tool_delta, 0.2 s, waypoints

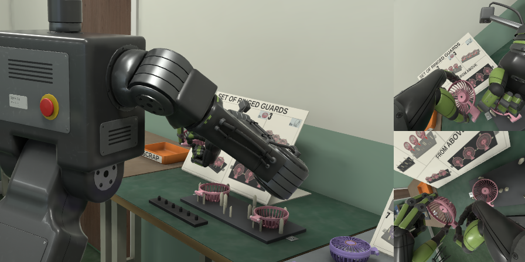R -14 386 1508, -83 8 56, 33 87 37, 0, tips 17 35 108, 20 50 102, 7 45 63, -10 43 56, -22 42 51. L 10 363 1556, 27 95 17, -80 31 -52, 82, tips 7 2 124, 23 -94 127, 7 -95 126, -10 -43 56, -22 -42 51. Base. Camera 555, 1 22 98, 100 -3 0

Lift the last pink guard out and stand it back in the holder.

R498500511501500494501t501505497i499502505m500499504r500499503l501498503 L502499499500501499485t517463500i498514501m499519498r500500500l501501501 B500500500
